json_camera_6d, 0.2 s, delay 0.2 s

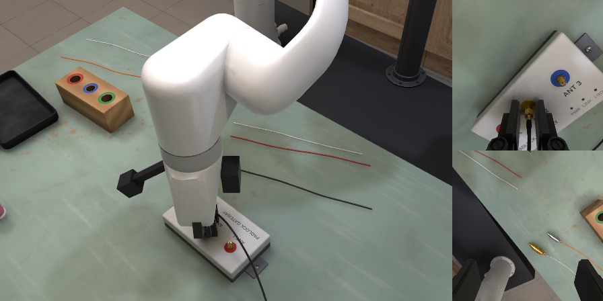R -84 -283 755, 22 73 65, -97 25 6, 89. L -29 98 714, 9 67 74, 6 -74 67, 16. Camera 653, -9 -67 -74
{"right": {"position": [-0.084, -0.283, 0.755], "rotation": [0.120, 0.642, -0.757, -0.968, 0.246, 0.055], "gripper": 0.089}, "left": {"position": [-0.029, 0.098, 0.714], "rotation": [-0.994, 0.011, 0.106, 0.062, -0.744, 0.665], "gripper": 0.016}}

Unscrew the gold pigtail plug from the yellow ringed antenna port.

{"right": {"position": [-0.084, -0.283, 0.755], "rotation": [0.120, 0.641, -0.758, -0.968, 0.246, 0.055], "gripper": 0.089}, "left": {"position": [-0.029, 0.098, 0.714], "rotation": [-0.624, -0.543, 0.562, 0.777, -0.510, 0.369], "gripper": 0.014}}
